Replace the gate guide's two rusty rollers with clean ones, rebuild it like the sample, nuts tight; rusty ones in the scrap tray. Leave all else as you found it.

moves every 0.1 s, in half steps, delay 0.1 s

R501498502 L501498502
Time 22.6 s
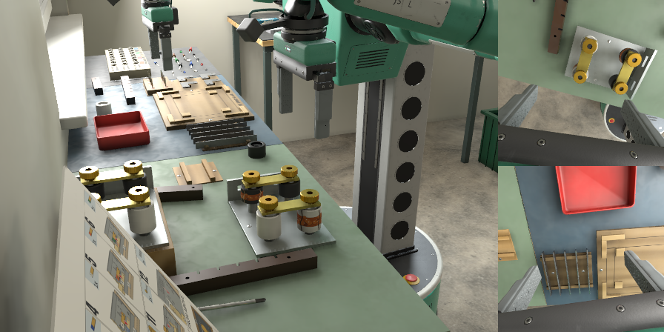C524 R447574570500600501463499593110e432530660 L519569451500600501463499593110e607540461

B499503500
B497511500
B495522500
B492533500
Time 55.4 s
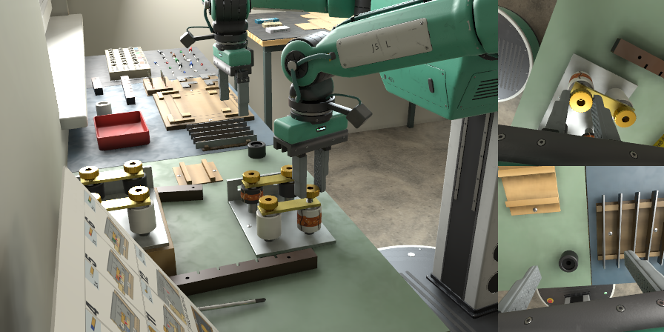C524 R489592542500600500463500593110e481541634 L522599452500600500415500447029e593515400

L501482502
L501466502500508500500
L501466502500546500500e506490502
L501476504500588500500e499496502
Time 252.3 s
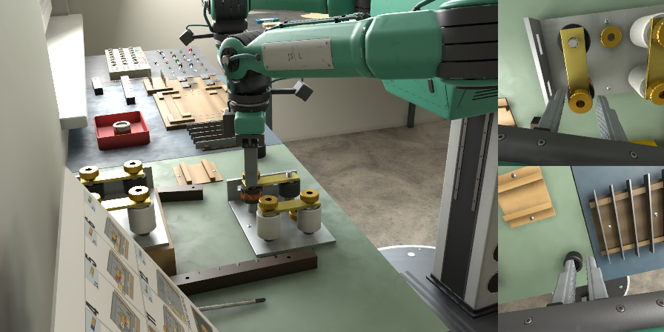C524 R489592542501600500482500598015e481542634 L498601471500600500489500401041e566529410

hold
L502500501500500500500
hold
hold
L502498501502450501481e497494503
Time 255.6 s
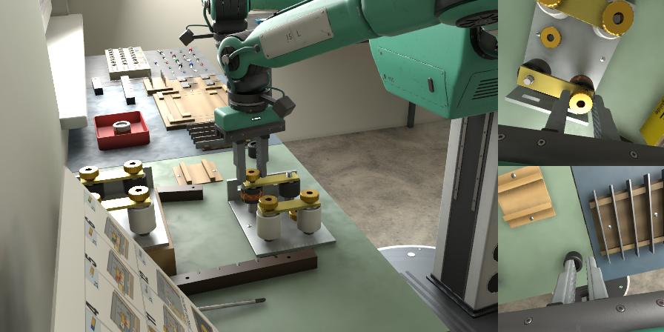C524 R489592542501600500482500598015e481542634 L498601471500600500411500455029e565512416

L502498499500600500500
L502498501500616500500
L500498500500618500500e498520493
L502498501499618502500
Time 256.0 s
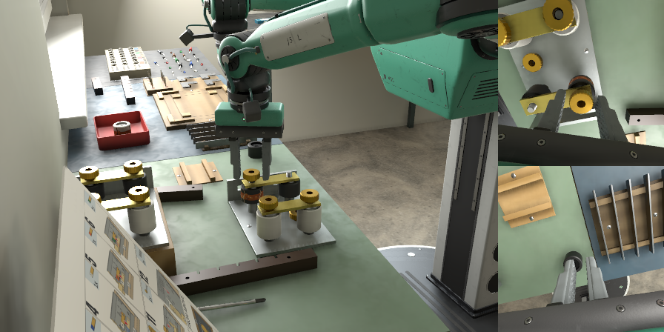C524 R489592542501600500482500598015e481542634 L498601471500600500403500524040e565515415

L501498502499618502500e500518494
L502500501498618499500
L502498501498618499500e497518497
L502498501500618500500
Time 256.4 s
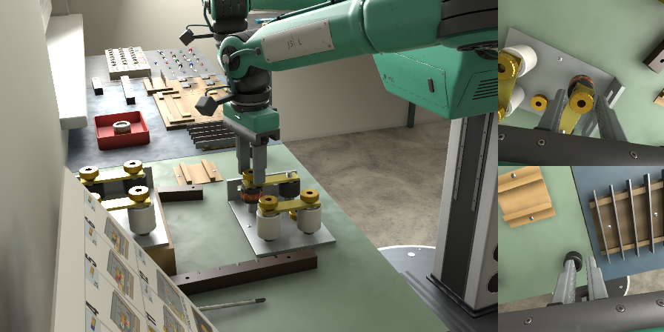C524 R489592542501600500482500598015e481542634 L498601471500600500458500591040e565518413

L502498501500618500500e499516496
L502500501498618499500
L502498501498618499500e496514499
L502498501500616500500
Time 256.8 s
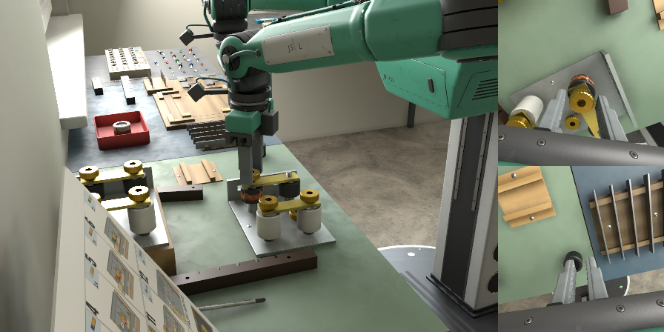C524 R489592542501600500482500598015e481542634 L498601471500600500545500589040e566522412

L502498501500618500500e499512498
L502498501498618499500
L502498501498618499500e496510501
L502500501500618500500
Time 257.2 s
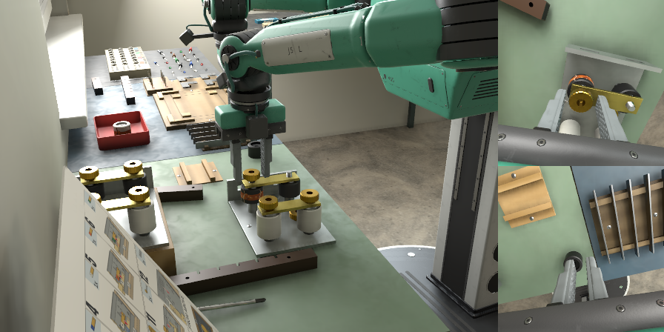C524 R489592542501600500482500598015e481542634 L498601471500600500598500520040e566524411

L502498501500618500500e499514498
L502498501500618500500
L502498501500618500500e498510499
L502500501500618500500
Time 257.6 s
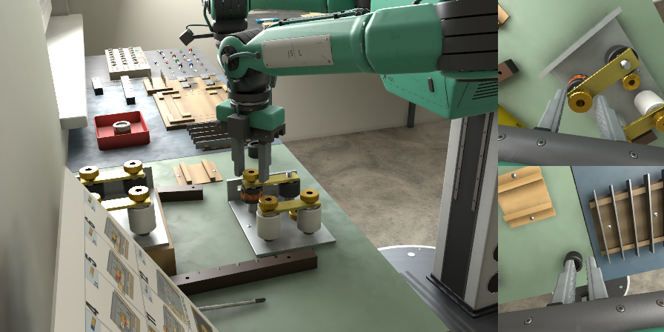C524 R489592542501600500482500598015e481542634 L498601471500600500577500436040e566527410

L502498501499618502500e498510499
L502498501499618502500
L502498501500608500500e495508503
L502498501498568499500
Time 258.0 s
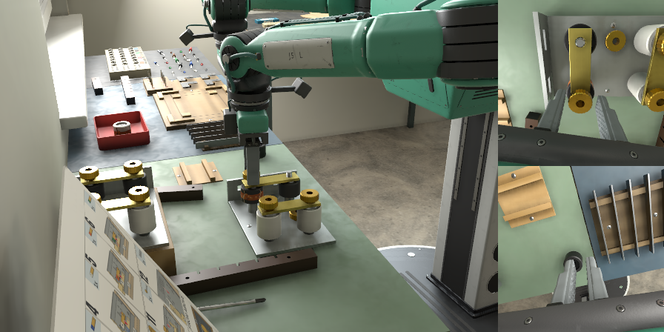C524 R489592542501600500482500598015e481542634 L498601471500600500499500400040e566529410

L499498502500524500500
hold
hold
L502498501500450500481
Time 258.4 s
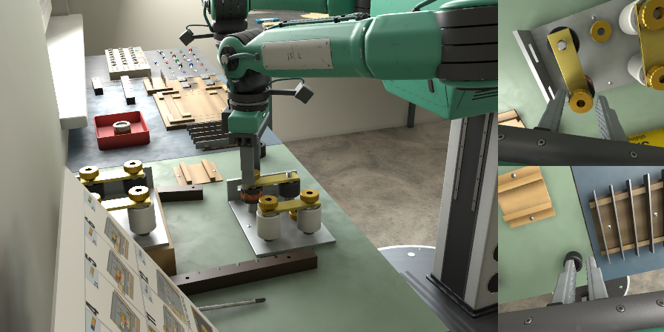C524 R489592542501600500482500598015e481542634 L498601471500600500479500402040e566529410

L502498501500400500500e497494503
L502498501499382502500
L502498499499382502500e499492502
L502498499500382500500
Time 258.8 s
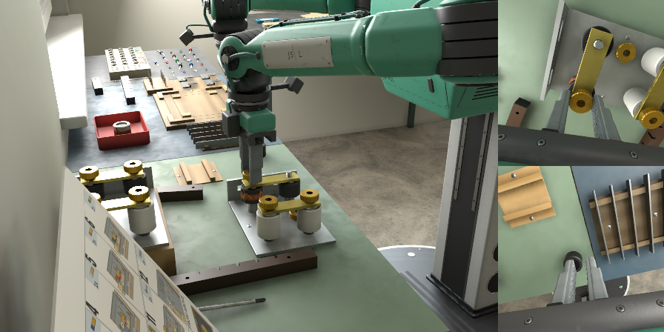C524 R489592542501600500482500598015e481542634 L498601471499600500547500412029e566528410

L502498499500382500491e496490505
L502498499500382500500
L502498501500382500500e497492503
L502498501500382500500e496488505
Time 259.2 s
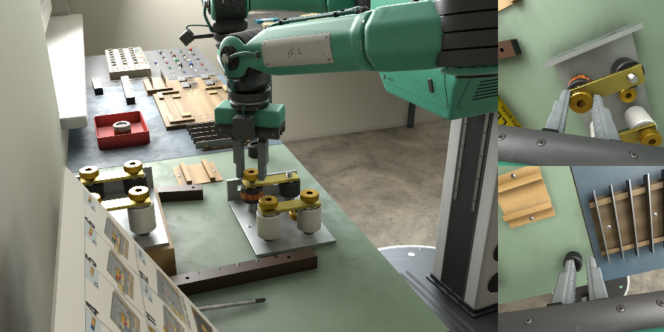C524 R489592542501600500482500598015e481542634 L498601471500600500598500482029e566526411

L502498499502382501500
L502498499502382501500e499490504
L502498499500382500500
L502498499500382500500e493488508
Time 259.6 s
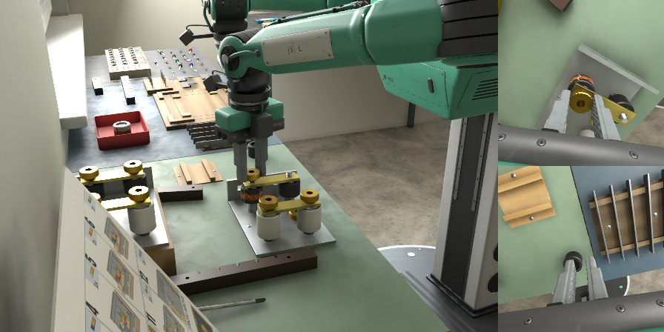C524 R489592542501600500482500598015e481542634 L498601471500600500575500566029e566523411

L502498499500382500500
L502498499500382500500e496488507
L502498499500382500500
L502498499500382500500e496486507
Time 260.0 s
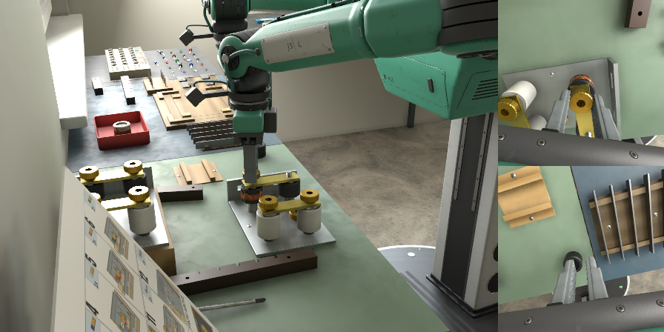C524 R489592542501600500482500598015e481542634 L498601471500600500496500600029e566520412

L502498499500382500500
L502498499500382500500e498484508
L502498499500382500500
L502498499499382502500e498484508
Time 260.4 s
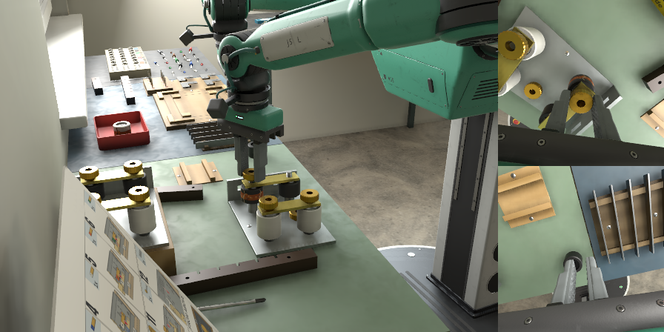C524 R489592542501600500482500598015e481542634 L498601471500600500419500559029e565517414

L502498499499382502500
L502498499500382500500e497480510
L502498499500388500500
L502498499499430502500
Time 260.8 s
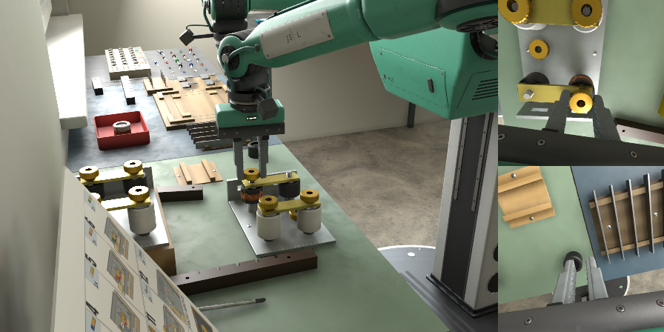C524 R489592542501600500482500598015e481542634 L498601471500600500403500474029e565513416

L502498499499476502500
hold
hold
L502498499500550500512e499508498
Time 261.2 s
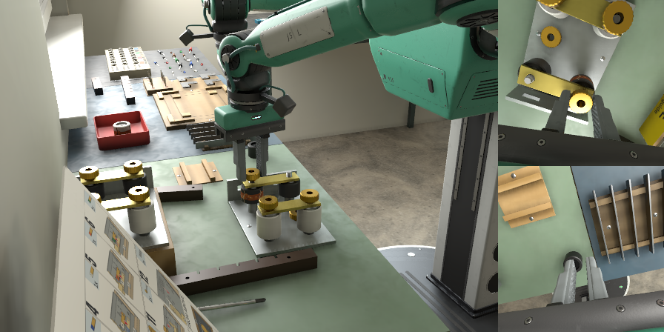C524 R489592542501600500482500598015e481542634 L498601471500600500411500455029e565511416

L502498499500600500500
L502498501500616500500e498522493
L502498501500616500500
L502498501498616499500e498520493
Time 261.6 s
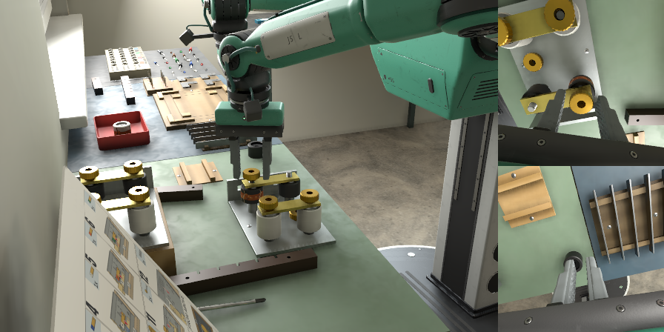C524 R489592542501600500482500598015e481542634 L498601471500600500403500523041e565514415

L502498501499618502500
L501498502500616500500e500516494
L502500501500616500500
L500498500498616499500e496514499
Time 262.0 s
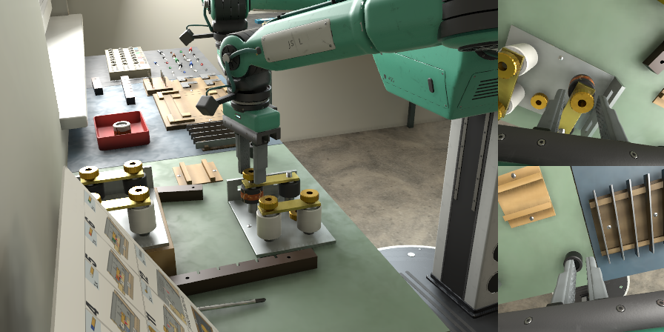C524 R489592542501600500482500598015e481542634 L498600471500600500456500590041e566518413

L502498501498616499500
L501498502500616500500e499514496
L502498501500618500500
L502498501498618499500e496514499
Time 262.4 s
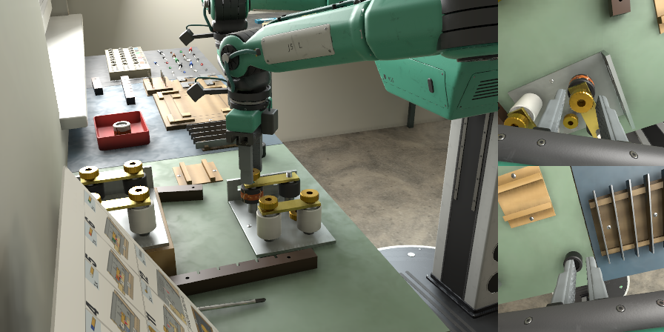C524 R489592542501600500482500598015e481542634 L498600471500600500542500591041e566521412

L502500501498616499500
L501498502500616500500e499512498
L502498501500616500500
L502498501500618500500e499512498
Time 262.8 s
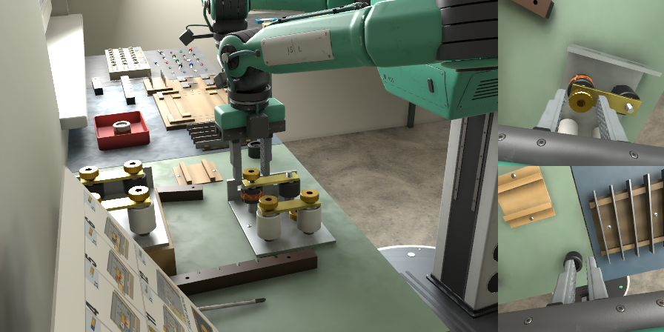C524 R489592542501600500482500598015e481542634 L498600471500600500597500525041e566524411

L502498501500616500500
L502498501500616500500e498510499
L502498501498616499500
L502498501498616501500e498510499
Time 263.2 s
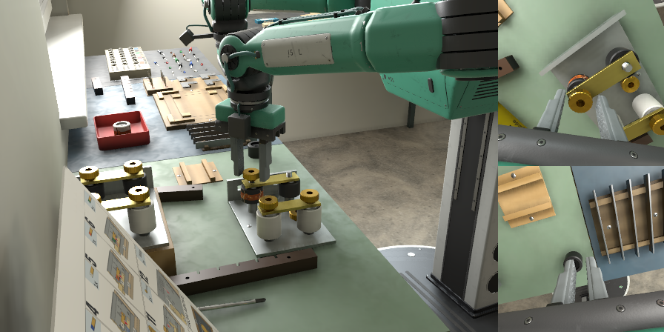C524 R489592542501600500482500598015e481542634 L498601471500600500580500441041e566526410

L502498501500616500500
L502498501500618500500e498510499
L500498500500608500500
L502498501500566500500
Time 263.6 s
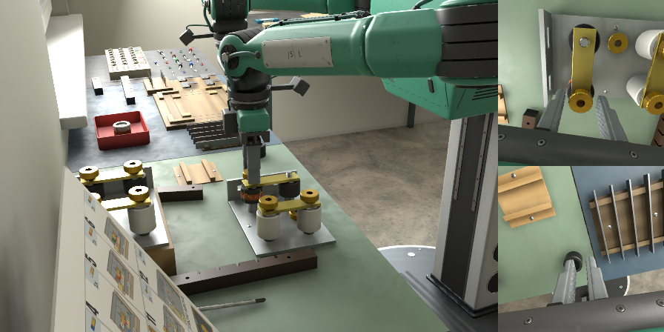C524 R489592542501600500482500598015e481542634 L498600471500600500506500400041e566528410

L502498501500524500500
hold
hold
L502498501500450500480e497494503
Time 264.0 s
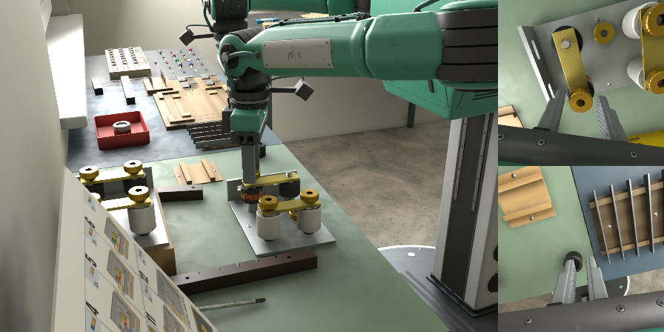C524 R489592542501600500482500598015e481542634 L498600471500600500486500401041e566529410

L502498501500400500500
L502498501500384500500e497492503
L502498501501384502500
L502498499499382502500e496490505
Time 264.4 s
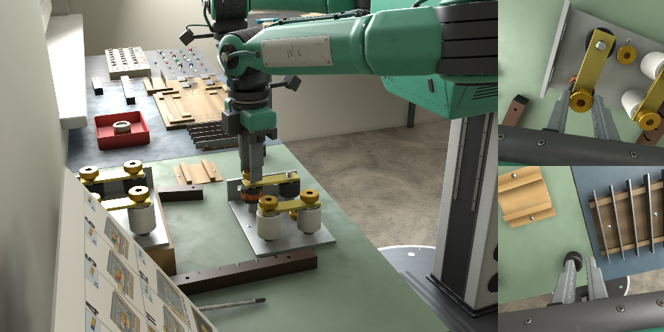C524 R489592542501600500482500598015e481542634 L498600471500600500552500415029e566528410

L502498499500384500492
L502498499500384500500e496490505
L502498499500382500500
L502498499500382500500e496490505
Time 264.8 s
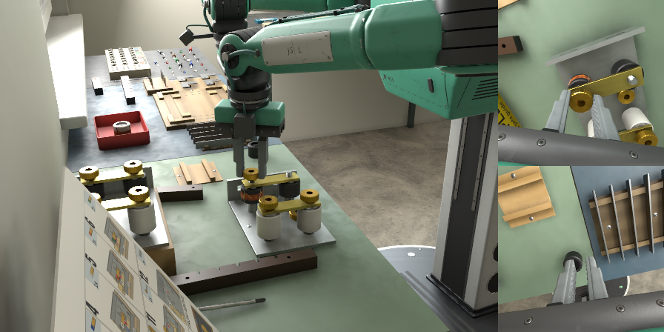C524 R489592542501600500482500598015e481542634 L498600471500600500599500487029e566526411

L502498499500384500500
L502498499502384501500e499488504
L502498499502382501500
L502498499500384500500e496486507
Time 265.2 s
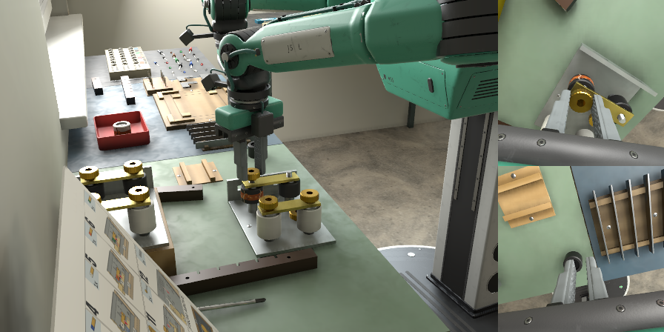C524 R489592542501600500482500598015e481542634 L498600471500600500573500569029e566523411

L502498499500384500500
L502498499500382500500
L502498499500384500500e496486507
L502498499500384500500
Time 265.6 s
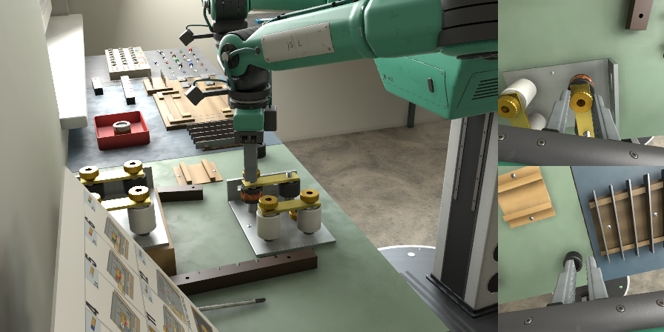C524 R489592542501600500482500598015e481542634 L498600471500600500493500600029e566521412

L502498499500382500500e498484508
L502498499500382500500
L502498499500384500500e498484508
L502498499499382502500
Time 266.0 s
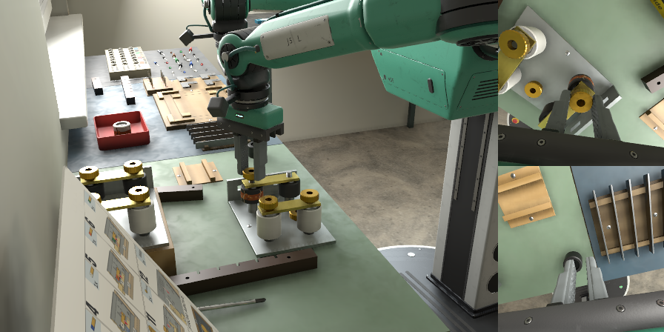C524 R489592542501600500482500598015e481542634 L498600471500600500418500557029e565517414

L502496499499384502500e495482511
L502494499499384502500
L502494499499392502500e500480508
L502494499499432502500
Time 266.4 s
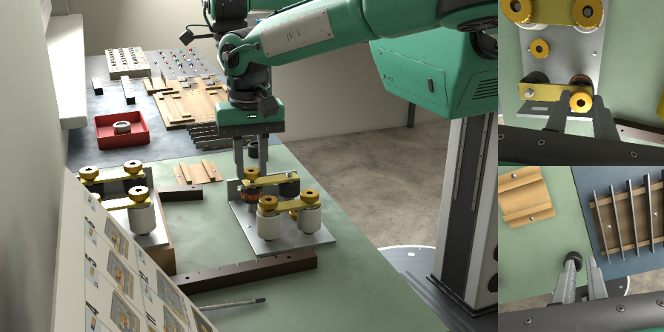C524 R489592542501600500482500598015e481542634 L498600471500600500404500473029e565513415

L502496501500478500500
L502498501
hold
L502496501
L502482501
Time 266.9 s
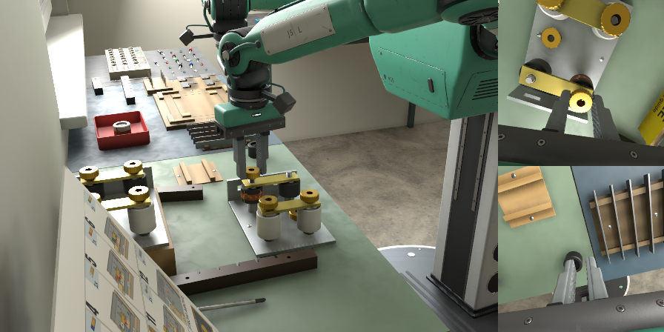C524 R489592542501600500482500598015e481542634 L498599471500600500411500455029e565511416

L503466497
L510458480500510500500
L517464459500520500500
L518492447500524500500e535506473
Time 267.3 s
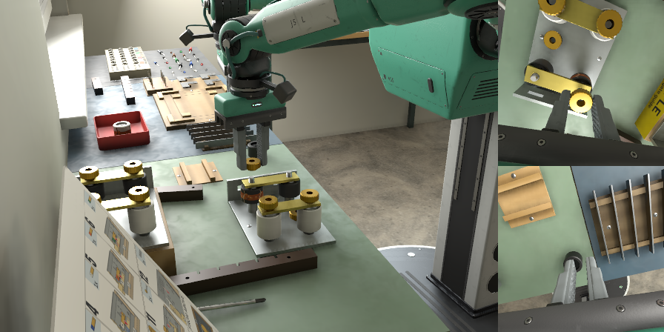C524 R489592542501600500482500598015e481542634 L499594469500600500409500458029e568509415

L518526449500524500500e526518477
L511558470500514500500e505532485
L505580489e483540495
L500582500e475540501
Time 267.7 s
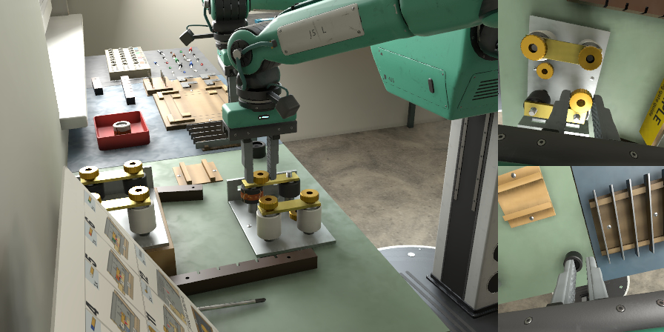C524 R489592542501600500482500598015e481542634 L502598459500600500404500472029e574513409

L499572502e476536503
L502552501
L502528501
L502510501
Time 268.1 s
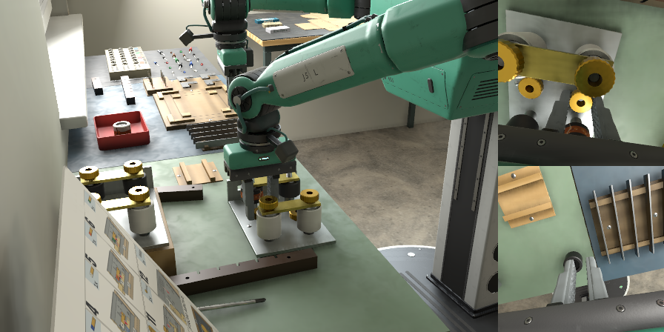C524 R489592542501600500482500598015e481542634 L502615459500600500404500472029e570520409

hold
hold
hold
L501498502500502500512
hold
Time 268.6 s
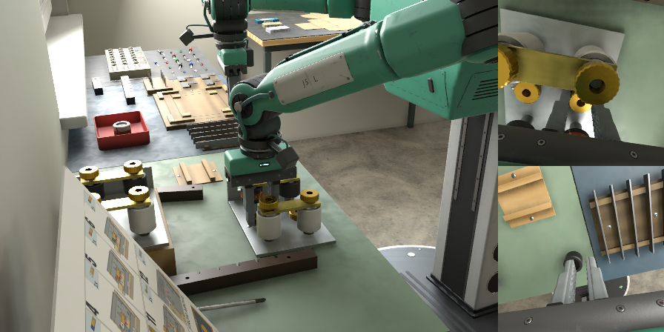C524 R489592542501600500482500598015e481542634 L502616459500600500404500472029e570521409

L502498501
hold
L502482501
L502452501
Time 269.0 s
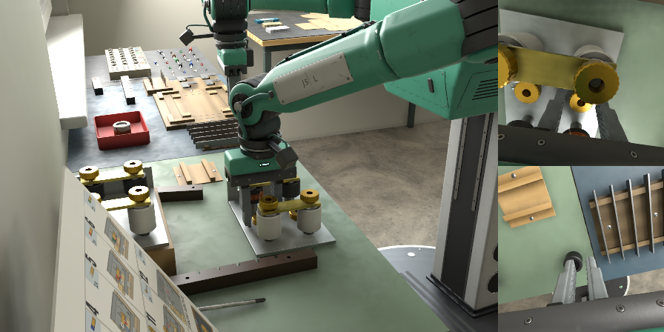C524 R489592542501600500482500598015e481542634 L502616459500600500404500473041e570521409

L502422501e516464501
L502404501e520454504
L504412507500522500500
L506438514498564499500
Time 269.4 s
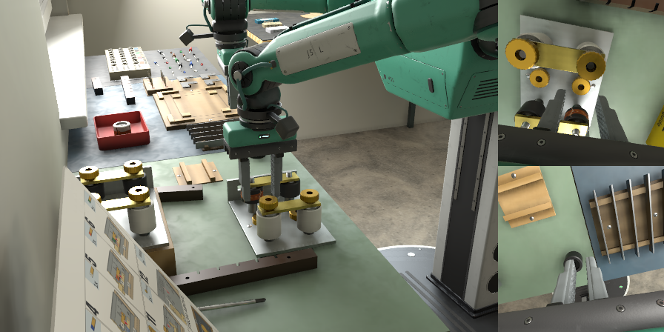C524 R489592542501600500482500598015e481542634 L502601459500600500404500473041e574513409

L509462526498594499500
L512482535500602500500e488504507
L514494542501604498500e483506507
L516500545500602500500e481512507
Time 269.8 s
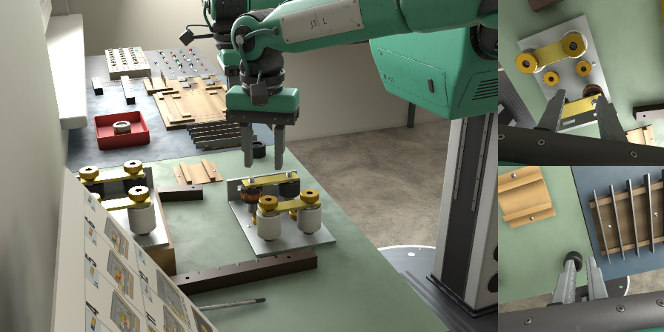C524 R489592542501600500482500598015e481542634 L504592464500600500406500534041e575512409

L515512540500602500500e479518506
L510526528500602500500e477526506
L507538519500580500500
L504548507500538500500
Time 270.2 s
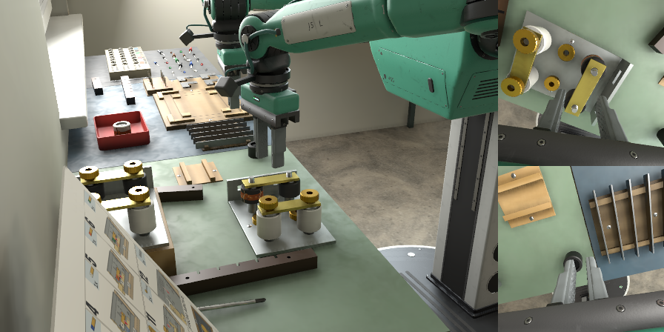C524 R489592542501600500482500598015e481542634 L506596473500600500464500593041e570517410

L501544502
L502532501500500500500
L502518501
L502506501
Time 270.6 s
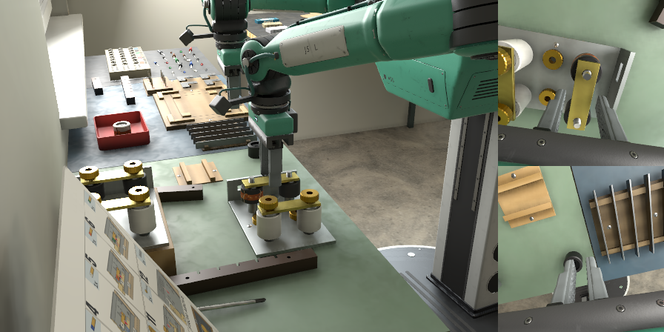C524 R489592542501600500482500598015e481542634 L507604473500600500473500596041e568520410

hold
hold
R502498501499500502536 L502498501500500500477
hold
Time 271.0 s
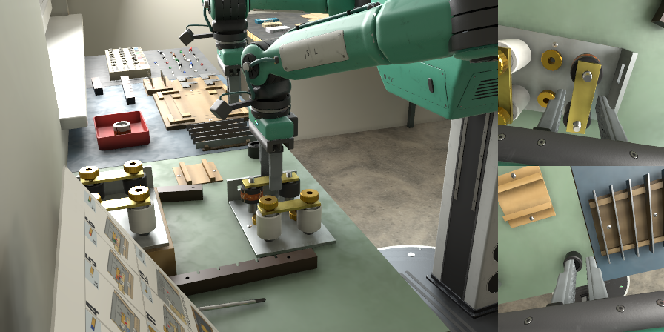C524 R489592542500600500482500598016e481542634 L507605473500600500473500596041e568521410

hold
hold
L502492501
L502484501
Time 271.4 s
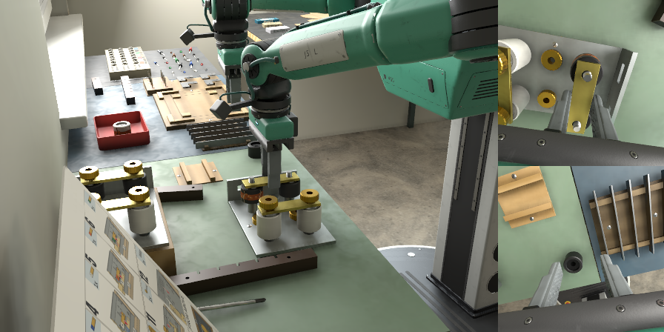C524 R489592542500600500482500598051e481542634 L507605473500600500473500596026e568521410

L500470500500500500490
L502454501e508476502
R503498482 L512442483
R510496449 L527438452
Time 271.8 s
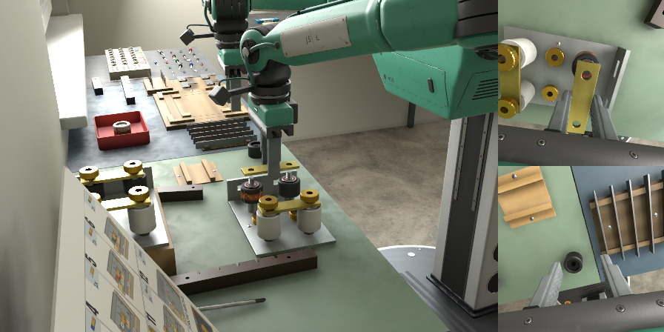C524 R489592542500600500482500598051e481542634 L507597473500600500473500596025e570518410

R514494414500498500500 L541448421
R516494392500496500500 L551472403e591506455
R518494386500494500500 L554488397e597514457
R518494386500494500500 L554494397e598522461
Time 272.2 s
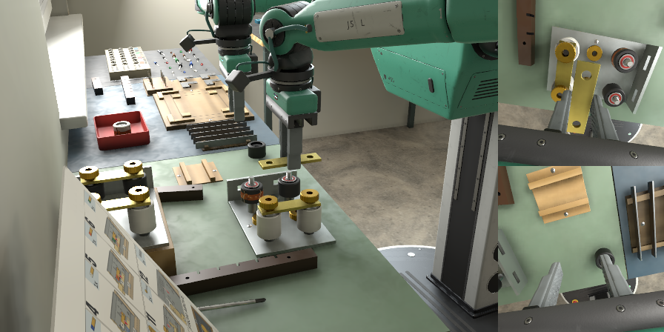C524 R491591522500600500480500598051e478542617 L516589455500600501473499596025e586516402

R516494388500496500500 L552496399e595524469
R516494388499496502500 L554496399e594526474
R516496386498494501500 L554496397e592530480
R518498388498494501500 L554496397e586530487
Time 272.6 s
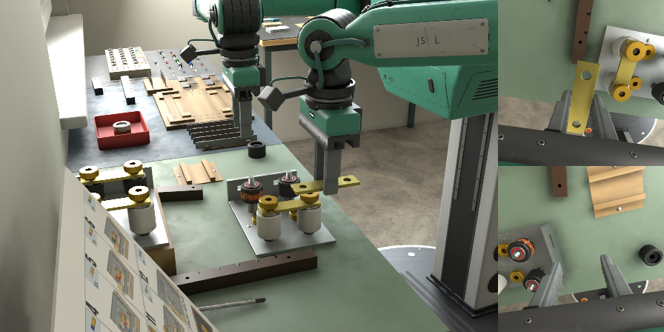C524 R494590497500600501476499597051e479540591 L527588432500600501473499596025e609521394

R516514394498496499500 L553496397
R512536405498496499500 L552494399
R508562433e527530433 L551496401
R502578471 L553498401
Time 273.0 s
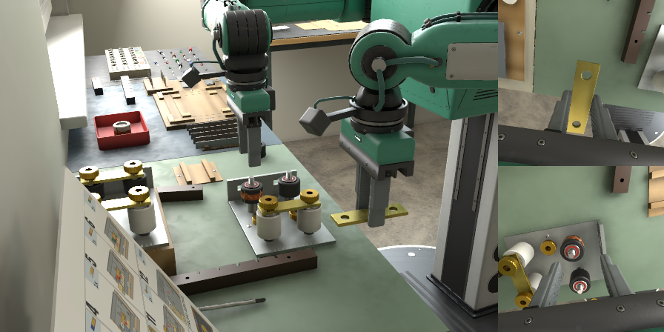C524 R497596474501600501473500596051e485542568 L539588409500600501473499596025e628529392

R501572498 L548504410
R500546506 L539516428
R499522504 L525516453
L510508480
